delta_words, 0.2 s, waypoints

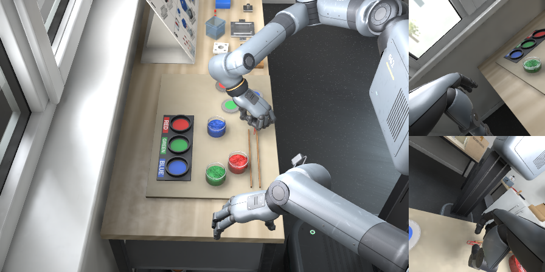R 152 1027 928, 0 100 -1, 86 -1 -51, 12, tips 17 27 108, 26 66 109, 6 44 75, -13 40 66. L 88 907 518, -1 100 0, 100 1 -8, 96, tips 17 13 122, 29 -106 123, 6 -107 125, -18 -107 121. Camera 1818, 0 76 65, 100 0 0

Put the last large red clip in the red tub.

R down 5 tipaway 0 close 1t500500501i500499500m500500500r500500500 L right 0
